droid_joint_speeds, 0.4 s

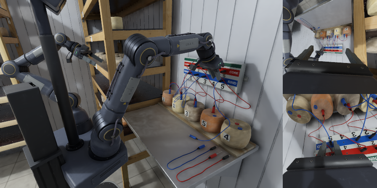R joints 17 15 4 67 -23 56 12, 572 -461 1204, 57 -19 -80, 41 91 8, 24. L joints -31 -39 8 113 4 64 -17, 230 103 1292, 52 -63 -58, 77 64 0, 110. Torso joints 519. Base. Camera -213 -681 1404, 67 65 -36, 68 -73 -5

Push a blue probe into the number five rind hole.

[0.21, -0.38, -0.11, 0.40, 0.72, 0.48, 0.52, 0.76, 0.00, 0.00, 0.00, 0.00, 0.00, 0.00, 0.00, 0.00, 0.000, 0.000, 0.000, 0.000]
